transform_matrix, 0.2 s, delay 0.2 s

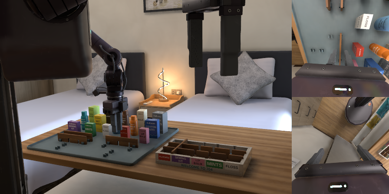R 290 -384 404, 0 0 -100, 0 100 0, 110. L 237 455 78, 0 0 -100, 66 75 0, 24. Base. Camera 105 -828 448, 19 96 -19, 98 -20 -4
right matrix: -1.000 0.000 -0.003 0.290 0.000 1.000 0.001 -0.384 0.003 0.001 -1.000 0.404; gripper: 0.110
left matrix: -0.748 0.663 0.003 0.237 0.663 0.748 -0.002 0.455 -0.003 0.001 -1.000 0.078; gripper: 0.024
base: 0.000 0.000 0.000

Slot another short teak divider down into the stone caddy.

right matrix: -1.000 0.000 -0.002 0.290 0.000 1.000 0.001 -0.384 0.002 0.001 -1.000 0.404
left matrix: -0.783 0.622 0.002 0.225 0.622 0.783 -0.002 0.464 -0.003 0.000 -1.000 0.072
